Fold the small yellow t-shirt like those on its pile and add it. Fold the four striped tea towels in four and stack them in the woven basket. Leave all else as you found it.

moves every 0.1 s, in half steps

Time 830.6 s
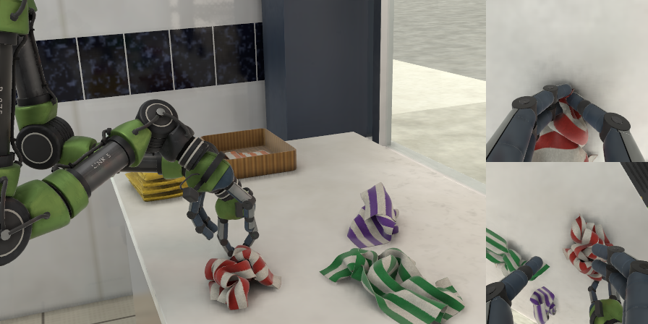C518 R488619512526596509409521535066t500458646i512541647m488541647e403586448 L489659567500600500597500524000t500508646i512497647m488496647e387589570

R493504496503504495500 L498432499
R490504494 L498422499501500498500m500520489
R491504496505504495500 L498418499
R491506498505506495500 L499418498501498498500t500475486
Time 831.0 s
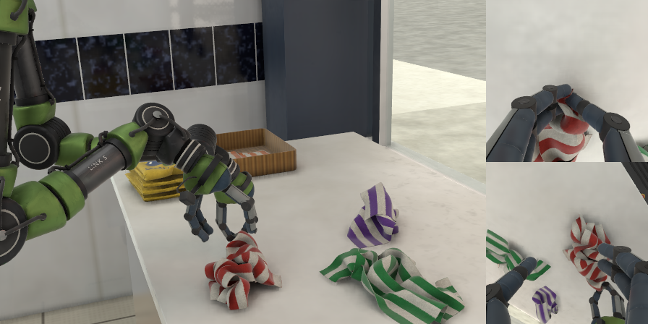C518 R487620511528595510410523538079t500452646i512547647m488547647e402586446 L489648567501600500597499524000t500507645i512497647m488497647e386589570

R492506500505506495500 L501418498501496496500
R493504504505508495500 L505420496502494493500
R493504506505508495500 L505420496504494491500
R493504506507508494500 L506420498504494491500
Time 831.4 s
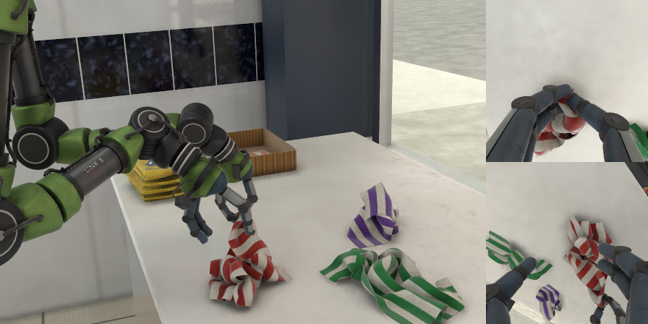C518 R486621511531594511412524542079t500452646i512548647m488548647e402585444 L490635566504600501596496527000t500507645i512497647m488497647e386589570

R493504506507508494500 L506418498504494491500
R491504505507508494500 L506418498502494491500
R491504507505508495500 L505418496502492491500
R491504507505506495500 L505420496502492491500
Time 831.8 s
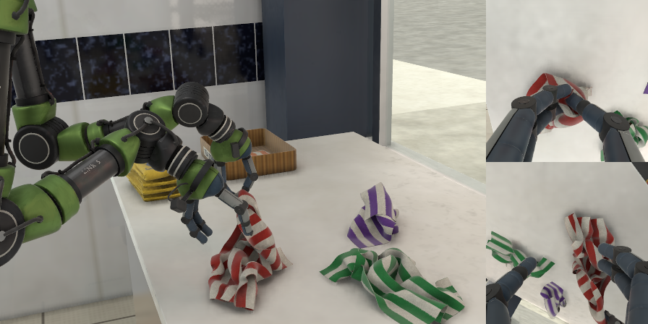C518 R485622512535593513415526546079t500452646i512548647m488548647e402585443 L492623566509600503595491530000t500507645i512497647m488497647e387589570

R491504507505506495500 L505420496504492491500
R493502506506508492500 L505420496504494491500
R491502507507508494500 L505418496504494491500
R491504507507508494500 L505418496503494489500
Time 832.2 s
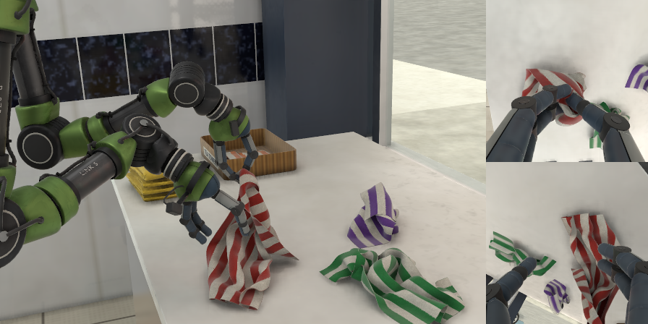C518 R485622513539591514418527550079t500452646i512548647m488548647e403585442 L493611566514599505593485533000t500507645i512497647m488497647e389589569

R491504507505508495500 L505418496503494489500
R491504507505508495500 L508420498503494489500
R492504508506508492500 L510420497503494489500
R493506510508510492500 L512420499503494489500
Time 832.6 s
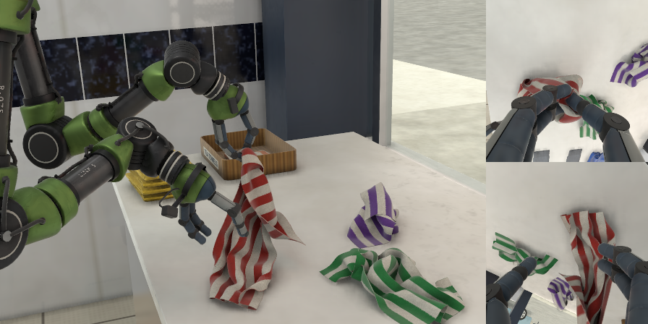C518 R484623515542589515421528554079t500452646i512548647m488548647e404585441 L494598565520598507591479536000t500507645i512497647m488497647e393589568

R491510513510510491500 L514420498503492487500
R491510513512512490500 L514422498503492487500
R492510515512512492500 L516422498504494484500
R492510515512512492500 L516422498504494484500
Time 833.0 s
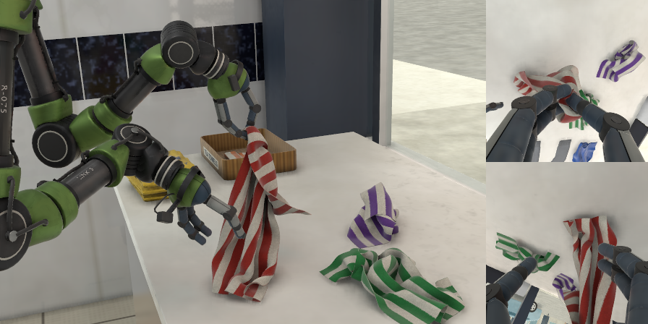C518 R483625517547586517426528561079t500452646i512548647m488548647e406585440 L497586565526596509588472539000t500507645i512497647m488497647e399588567

R492510515512512492500 L516422498504494484500
R492512515510512491500 L516422498504494484500
R490510515512512490500 L518422497502494485500
R492510515512512490500 L518422497504494484500
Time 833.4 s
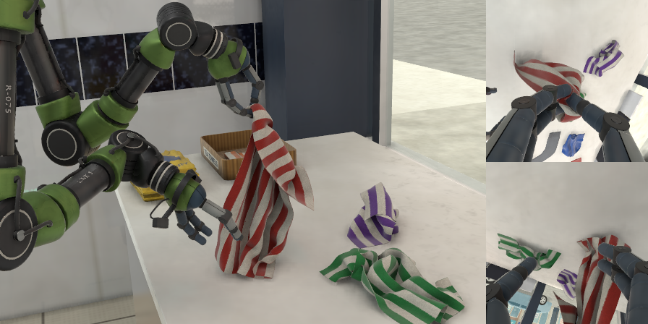C518 R482626519553583519431528567079t500452646i512548647m488548647e408585440 L500574565534593512584464541000t500507645i512497647m488497647e405587565

R490510515512512492500 L518420499504494484500
R492510515510512493500 L514426498504494484500
R493508510507508494500 L510444499
hold
